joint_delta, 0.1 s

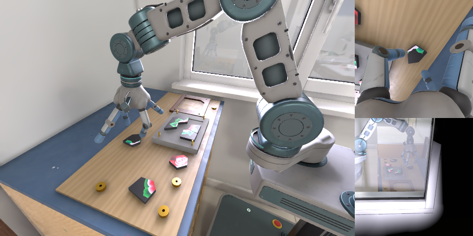R joints -57 46 23 97 3 56 21, 564 206 72, 7 -1 -100, 97 -22 7, 66, tips 0 -42 157, 124 0 138, 0 42 157, -124 0 138. Torso joints 528. Base. Camera 216 545 393, 40 -76 -51, -87 -49 4

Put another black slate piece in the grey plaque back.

R521480549464472519525499t500500500i500500500m500500500r500500500 B500500500
